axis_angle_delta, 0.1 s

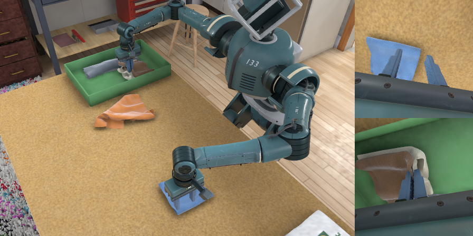R 383 -477 59, -1 0 -100, 100 7 -1, 4. L 553 304 91, -3 0 -100, 100 0 -3, 46. Base. Camera 871 787 999, -37 -62 -69, -86 51 1

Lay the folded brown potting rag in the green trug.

right position: 0.0 -0.1 1.8; rotation: -0.03 0.92 0.39 0.1
left position: 0.0 0.0 0.0
base: 0.0 0.0 0.0
